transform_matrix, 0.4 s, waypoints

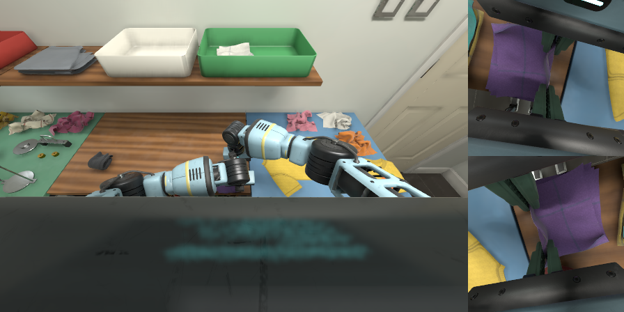R 457 -22 813, -11 -10 -99, 0 100 -10, 7. L 379 -28 820, 29 -9 -95, 1 -100 10, 3. Base. Head 0 54. Camera 83 0 1432, 58 0 -81, 0 -100 0
right matrix: -0.994 0.000 -0.111 0.457 0.011 0.995 -0.096 -0.022 0.110 -0.097 -0.989 0.813; gripper: 0.007
left matrix: 0.958 0.011 0.286 0.379 0.038 -0.995 -0.090 -0.028 0.284 0.097 -0.954 0.820; gripper: 0.003
base: 0.000 0.000 0.000
head: 0.002 0.949

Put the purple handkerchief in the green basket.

right matrix: -0.942 0.327 -0.078 0.455 0.315 0.939 0.135 -0.024 0.118 0.102 -0.988 0.973; gripper: 0.005
left matrix: 0.896 -0.316 0.311 0.383 -0.334 -0.943 0.004 -0.001 0.292 -0.107 -0.950 0.974; gripper: 0.000
head: 0.001 0.948
